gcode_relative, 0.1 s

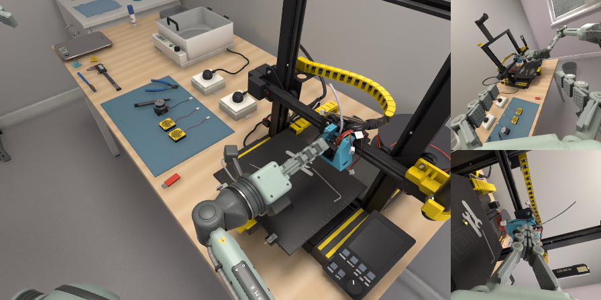R 550 -467 212, 81 -58 0, -28 -39 88, 0. L 477 94 385, 2 -97 -25, -97 4 -25, 116. Camera 167 -421 599, 64 22 -74, 29 -96 -4

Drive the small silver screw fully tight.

T1 G91 G1 X0.6 Y-0.2 Z0.1 A5.8 B-4.2 C-0.4 S0.0
